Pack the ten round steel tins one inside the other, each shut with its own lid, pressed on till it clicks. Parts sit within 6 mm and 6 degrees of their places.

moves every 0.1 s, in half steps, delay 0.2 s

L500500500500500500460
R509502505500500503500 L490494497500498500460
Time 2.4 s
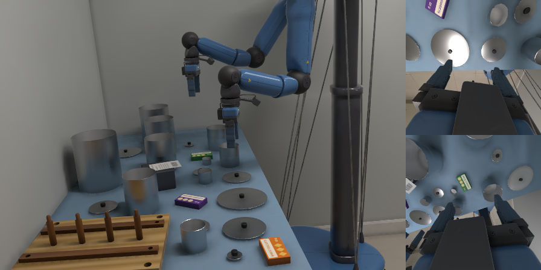C515 R483572686500600500519500598094e554539712 L516601581500600500518500598094e583557622

R524504512502500510500 L475486492500494503460
R543510523503500518500 L453474484500486506500
R561516536505498525500 L430462477501480511460
R576520544505498525500 L417454474501478511460
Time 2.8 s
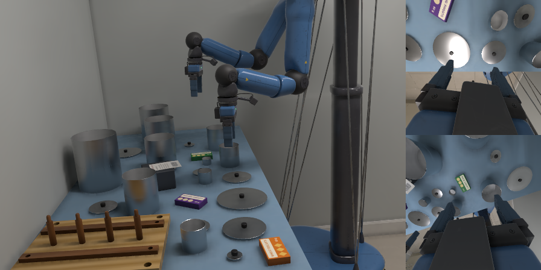C515 R488574689492600501518500598094e562545714 L510598579498600500513500599074e578557620

R582520546505498522500 L413452473501478511460
R585520546504498517500 L410450473500476513472
R586520544502498510500 L410450473498476512500
R586520544502496507500 L408452472498476512500
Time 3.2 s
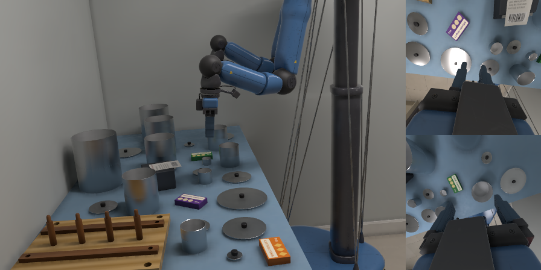C515 R506578699475597504517500599094e587555723 L491588573489599500495500600018e564554612

R586518544 L409452475498476512500
R589520544502498501500 L409450475497476513500
R589520544500498500500 L410450476497476513500
R590520545500498497500 L409450478497476513500
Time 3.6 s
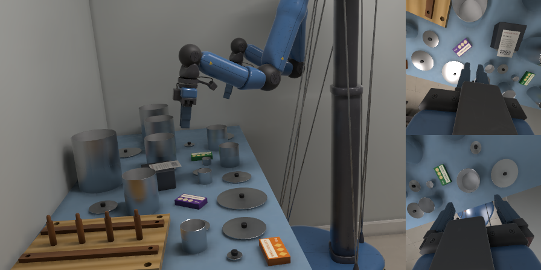C515 R525582709472596504514500599094e611557732 L470577568481598495477500597017e548547605

R590520545500498494500 L409450478495476512500
R590520545499498492500 L409450478495476512500
R590522545498498487500 L410452476495476512500
R591522544499500483500 L409452475494476510500
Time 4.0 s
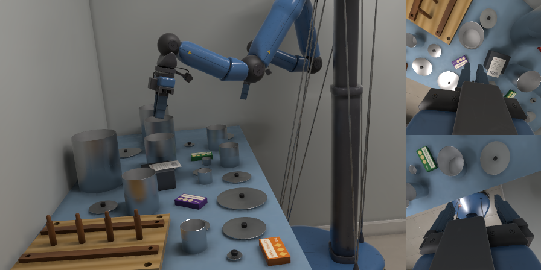C515 R545586719475597503513500599094e633553738 L450566563474596488459500591017e534537601

R593522542498500480500 L409450475492476512500
R591520544498500477500 L411450474492476512500
R589520544498502477500 L414454477494476510500
R574516534498502480500 L427460480494480508500
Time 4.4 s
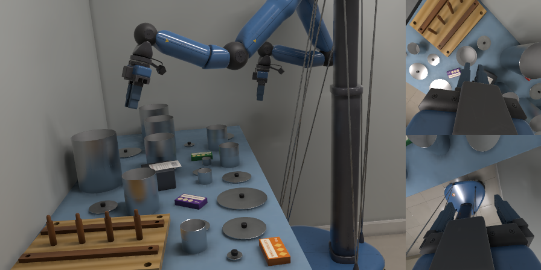C515 R568592729491600501513500599094e651545734 L428554557469592477441500580017e519523598

R551512523499500486500 L449472486495488506500
R528506513499500492500 L470484493496494505500
R512502505
R502500501
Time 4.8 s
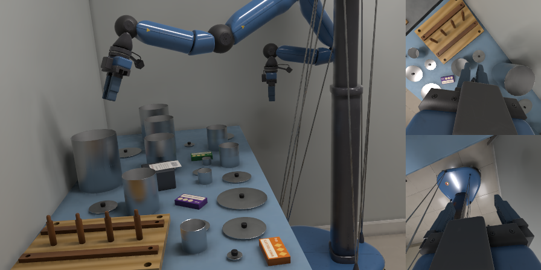C515 R577594734500600500513500599094e657541723 L418549554468591472434500575017e511510597

L503500500500500500500
hold
R500500500 B503497496
L500500500 B510491486
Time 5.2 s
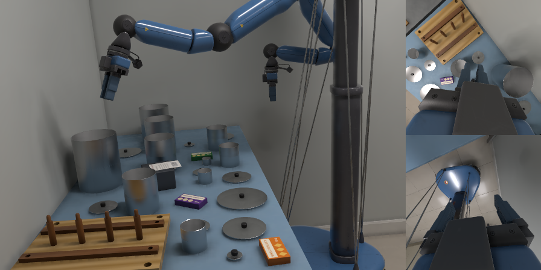C515 R578594734500600500513500599094e657541724 L418549554468591472434500575017e511510597

B518483474
B523477465
B524476464
B520480471
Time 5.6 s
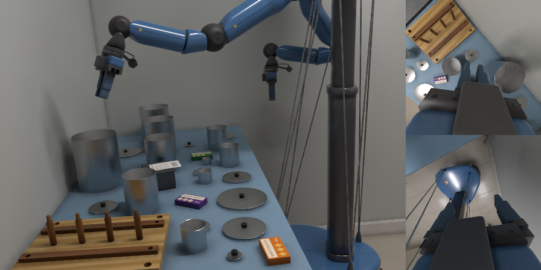C515 R577594743500600501520499598094e655541728 L405549574466591475439499580017e500510612

B512488483
hold
hold
hold
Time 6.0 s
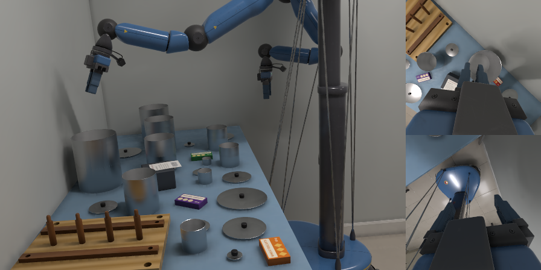C515 R575595755500600499526501597094e653541733 L394549598465590475444501583017e492510627

hold
hold
hold
hold
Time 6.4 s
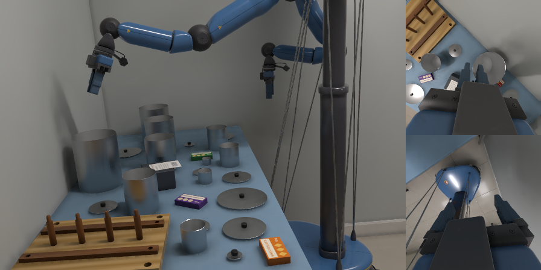C515 R577594751500600500526500597094e654541732 L396549592465591477444499583017e493510625

hold
hold
hold
R501502496 L501502496 B500500500
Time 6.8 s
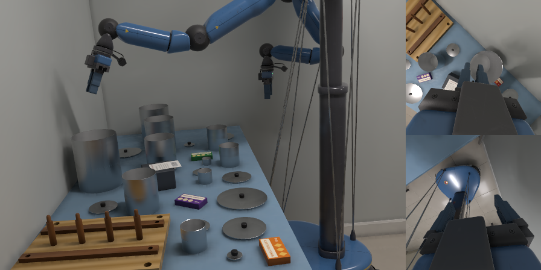C515 R576594753500600500526500597094e653541733 L395549595465591476444500583017e492510626

R499514502e500514500 L497514503e500514500
R498528506e500530500 L496528507e500530500
R499540504e500540500 L499540507e500542500
R500550500e500540500 L500548500e502544501
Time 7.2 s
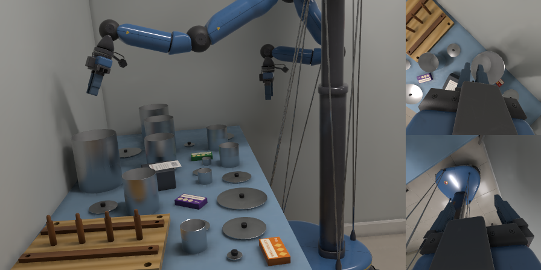C515 R576597753500600500526500597094e653545733 L395552595465591476444500583017e492513626

R501548498e500540500 L501548496e500542500
R503542497e500540500 L501544496e500542500
R501540498e500542500 L501540498e500542500
R500540500e500542500 L502540501e500542500
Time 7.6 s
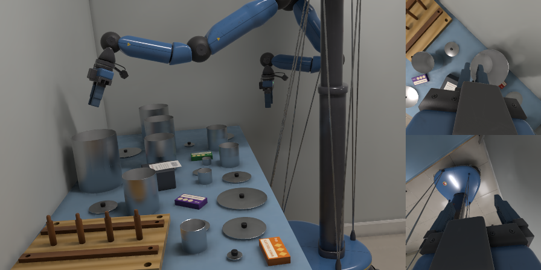C515 R576608753500600500526500597094e653554733 L395563595465591476444500583017e492522626

R499540502e500540500 L500538503e500540500
R499538502e500540500 L499536502e500538500
R500538500e500540500 L500538500e500540500
R501534498e500540500 L501534498e500540500
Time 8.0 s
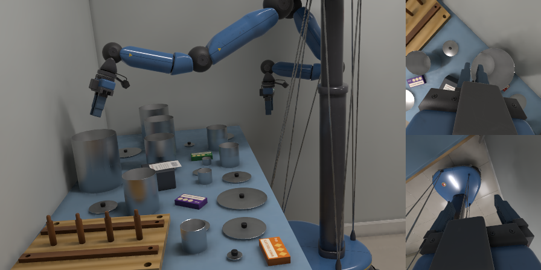C515 R576617753500600500526500597094e653563733 L395572595465591476444500583017e493531626

R501522498e500536500 L501522498e498532499
hold
hold
hold
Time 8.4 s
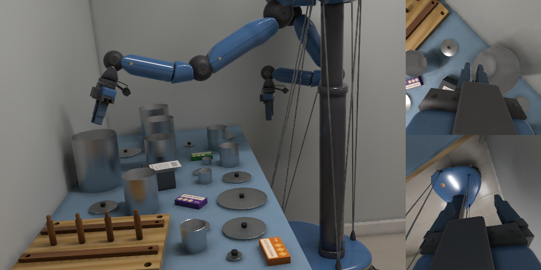C515 R576622753500600500526500597094e653570733 L395577595465591476444500583017e492538626

hold
hold
L500520500
L500542503
L500564503
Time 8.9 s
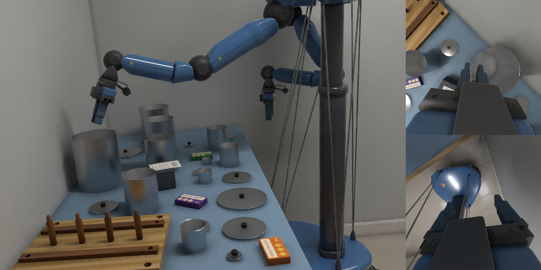C515 R576622753500600500526500597094e653569733 L395578595465591476444500583017e493538626

L499574502
L500568500
L500552500
L500538500
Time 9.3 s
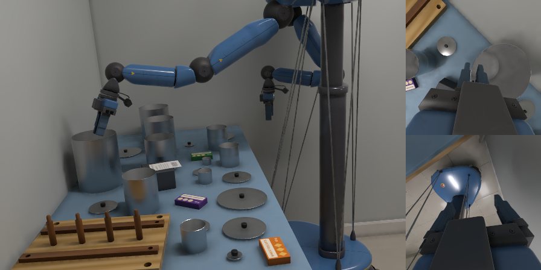C515 R576622753500600500526500597094e653569733 L395593596465591476444500583017e493540627

L502526501
L502514501
hold
hold
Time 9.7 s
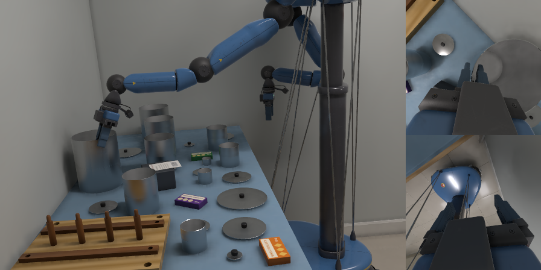C515 R576622753500600500526500597094e653569733 L395599596465591476444500583017e493540627

L501498498500500500482
hold
L500500500
hold
hold
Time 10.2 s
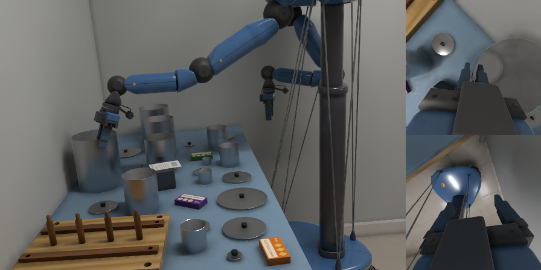C515 R576622753500600500526500597094e653569733 L395599596465591476444500583015e493540627

hold
hold
hold
L500484500
L500470500
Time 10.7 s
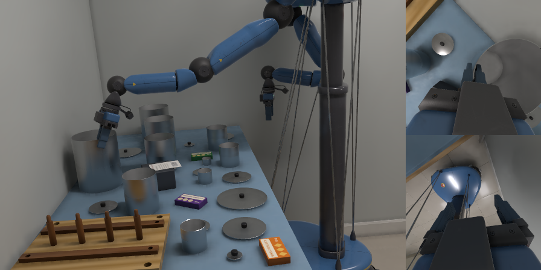C515 R576622753500600500526500597094e653569733 L395599596465591477444499583009e493540627

L503458500
R502500501 L504454501
L513458509
L528468516502502501500
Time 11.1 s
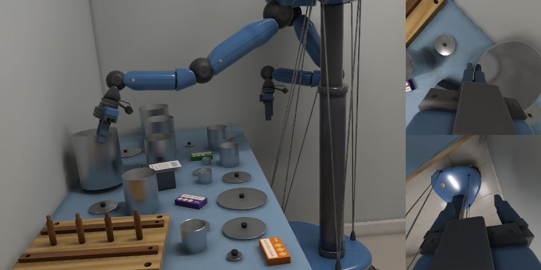C515 R576622753500600500526500597094e653569733 L395592596466591476444501583008e494540627

L546480526502504501500
L555486531
L548498527502502501500
L530504520502502501500
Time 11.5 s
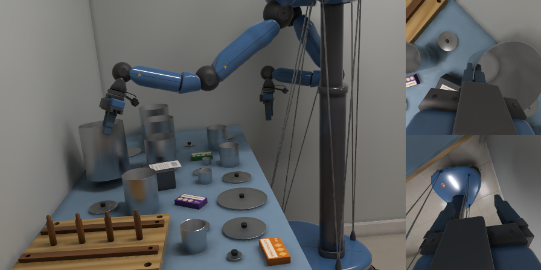C515 R576622753500600500526500597094e653569733 L405588601465591477446501584008e501552630

L515506510
L505500504
hold
hold
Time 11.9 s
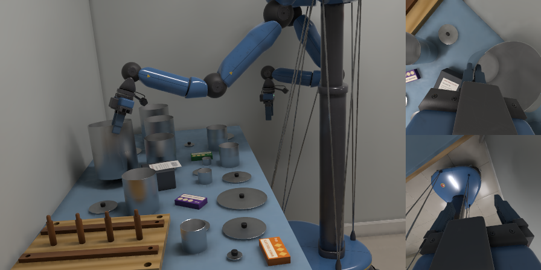C515 R576622753500600500526500597094e653569733 L408589603465591477447501585008e505556631

hold
L502496501503500503500
hold
hold
L502504501
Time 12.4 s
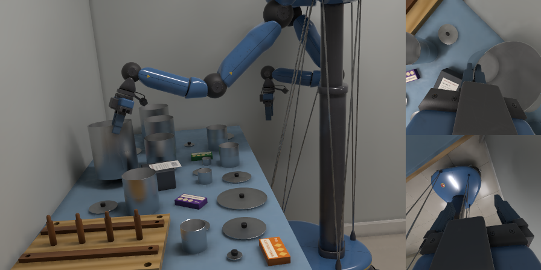C515 R576622753500600500526500597094e653569733 L408589603465591478447500585008e505556631

L503518503
L503528503
L502526501
L502520501
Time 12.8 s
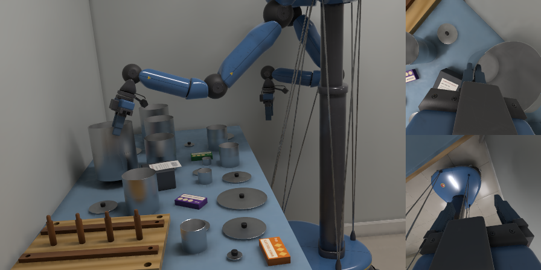C515 R576622753500600500526500597094e653569733 L408593603464591477446500584008e506557631

L502516501
L502514501
L503516500
L502516501
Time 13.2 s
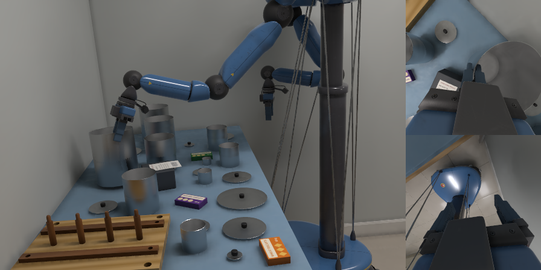C515 R576622753500600500526500597094e653569733 L408597603464591479447498585008e507558631

hold
hold
hold
hold
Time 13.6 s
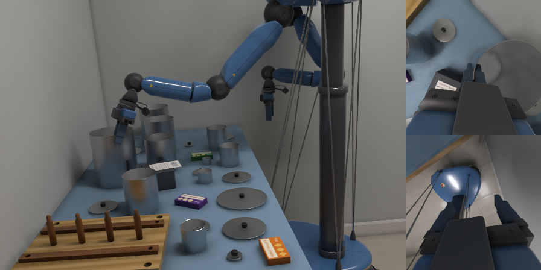C515 R576622753500600500526500597094e653569733 L408599603463591479447498584008e507558631

L500498500502500501500
hold
hold
hold
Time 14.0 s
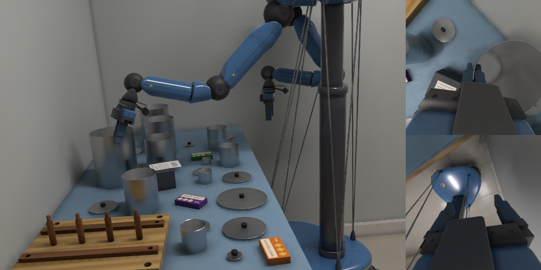C515 R576622753500600500526500597094e653569733 L408599603463591481447496584008e508559631

L502496501502500501500
hold
hold
hold
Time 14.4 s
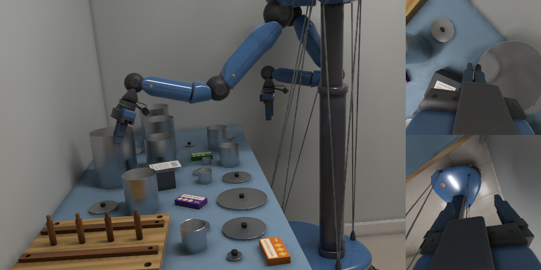C515 R576622753500600500526500597094e653569733 L408599603462591481446495584008e508559630

hold
L501500498498500499520
hold
hold
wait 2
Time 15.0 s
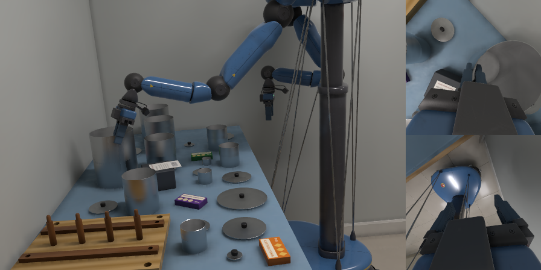C515 R576622753500600500526500597094e653569733 L408599603462591481446496584025e508559630

hold
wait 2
R482496493502500501460 L500490500496500499500
R459490483502498504460 L500482500493500496500
R433486474500498506460 L500474503
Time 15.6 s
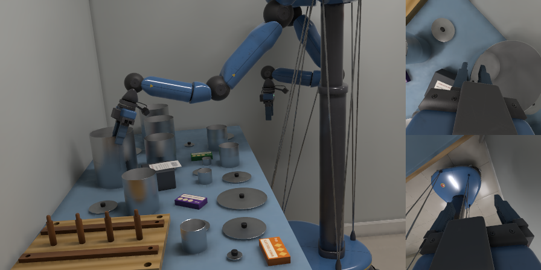C515 R575622752500600500526500597094e653570735 L408598603463591480446497584028e507559631

R412482467501498508500 L500468503
R403478462502498510500 L500462500
R400478460502498510460 L500458500500502500490
R397476460501498508460 L504462511500504500500
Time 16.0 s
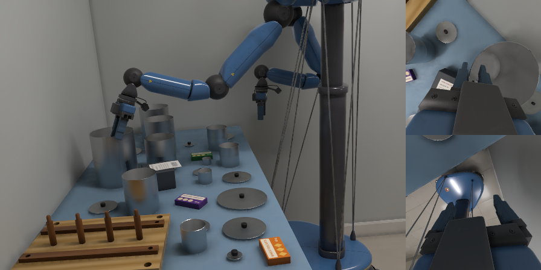C515 R557618746494600502524500597069e638578747 L408591604464591478446500584028e506557631

R399476461501498508463 L510468525500506500500
R401478463502498510500 L514474536501508498500
R401478463501498511500 L515478544500510497500
R400476460501496511500 L518482552500512497500
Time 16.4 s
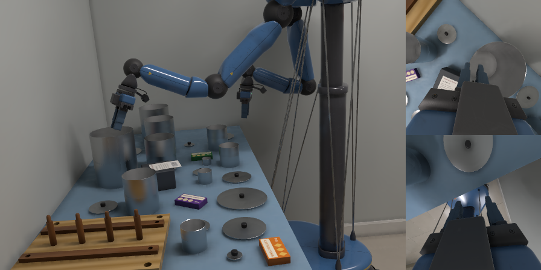C515 R534613737487599504523499597037e615584748 L410583608463591480450499587018e506558633

R399476461502496510500 L520488559500514500500
R399476461502498510500 L522494563500518500500
R400476460501498511500 L523502562500520500500
R400476460501498511500 L523506562500520503500
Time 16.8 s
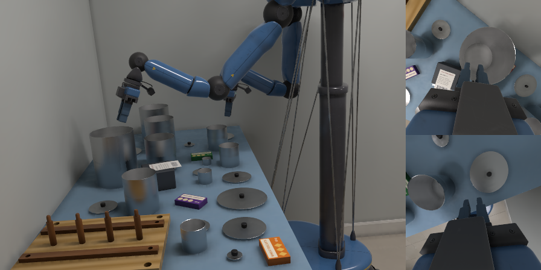C515 R512608728480598505521499598018e594585743 L415581621462591483460500592018e509561638

R401476463501498511500 L523508562500520503500
R401476463501496511500 L522510563500522503500
R399476461501496511500 L521514565499522504500
R399476461501498511500 L521516562499522504500
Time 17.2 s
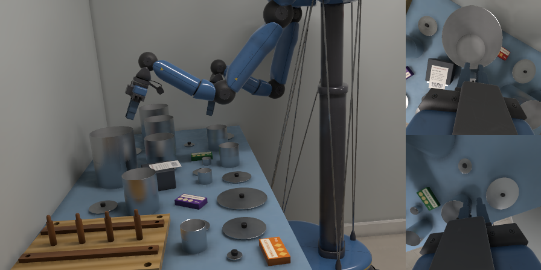C515 R489603720472596505519500598018e575580737 L420582635458590490476500597018e516567642

R399478461502498513500 L519516564500522503500
R400478460502498513500 L519516564500522503500
R400478460501498511500 L518516562499522502500
R399478461501496511500 L515516563500522500500
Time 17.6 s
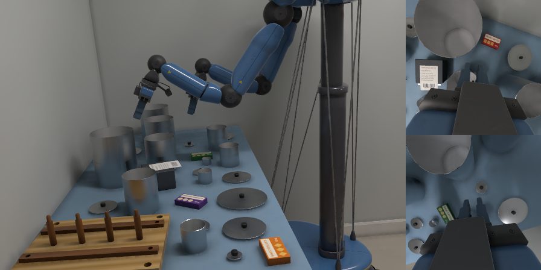C515 R470599712465594506517500598018e559572731 L423586647454589496490500600018e522571647

R401480463501496511500 L513516561502520501500
R401480463501498511500 L511514552502516501500
R408480463502498510500 L511510543500514500500
R428484470501498508500 L508508533500512500500
